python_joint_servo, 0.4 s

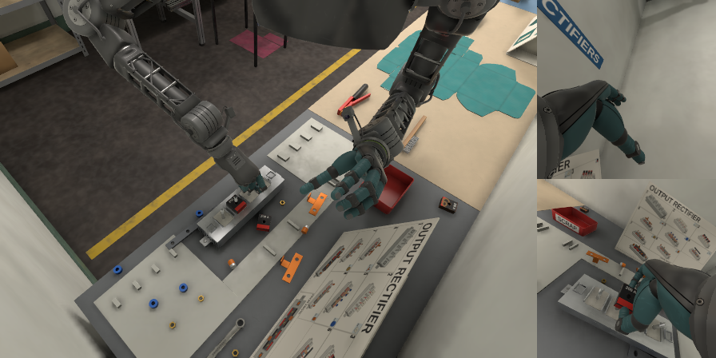R joints 37 60 -86 125 46 -35 6, 286 -96 87, -10 5 -99, 40 92 1, 24, tips 16 20 107, 17 74 107, 6 45 63, -10 42 56. L joints -25 3 -15 134 35 -1 4, 460 93 395, 77 -62 -15, -50 -44 -75, 96, tips 15 12 123, 21 -106 124, 4 -106 125, -13 -107 122. Torso joints 486. Base. Camera 745 87 805, -56 -16 -81, -30 95 3
right.servo_j([0.647, 1.045, -1.506, 2.183, 0.796, -0.605, 0.103])
right.gripper.move(0.024)
right.move_thumb(0.016, 0.020, 0.107)
right.move_index(0.017, 0.074, 0.107)
right.move_middle(0.006, 0.045, 0.063)
right.move_ring(-0.010, 0.042, 0.056)
left.servo_j([-0.431, 0.052, -0.258, 2.342, 0.615, -0.009, 0.078])
left.gripper.move(0.096)
left.move_thumb(0.015, 0.012, 0.123)
left.move_index(0.021, -0.106, 0.124)
left.move_middle(0.004, -0.106, 0.125)
left.move_ring(-0.013, -0.107, 0.122)
torso.move(0.486)
base.move(0.000, 0.000, 0.000)

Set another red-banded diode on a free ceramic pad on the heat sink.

right.servo_j([0.633, 1.033, -1.511, 2.153, 0.787, -0.585, 0.096])
right.gripper.move(0.009)
right.move_thumb(0.017, 0.030, 0.104)
right.move_index(0.018, 0.064, 0.104)
